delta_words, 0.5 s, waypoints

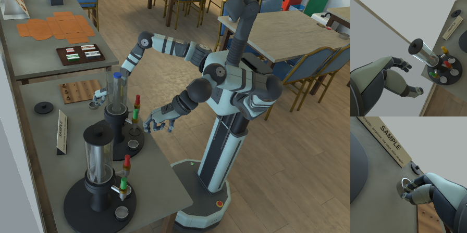R -281 1135 1296, -16 99 -5, -97 -17 -20, 0, tips 13 34 104, 19 45 106, 8 45 105, -8 34 52. L 50 652 657, 1 100 1, 99 -1 12, 55, tips 13 -5 104, 20 -73 105, 6 -73 106, -8 -34 55. Base. Camera 1939, 10 66 74, 99 -16 0

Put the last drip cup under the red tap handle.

R right 119 up 19 ccw 18 tipleft 1t502520491i498489496m497490494r500500497 L right 0 open 1t500500500i500500500m500500500r500500500 B500500500
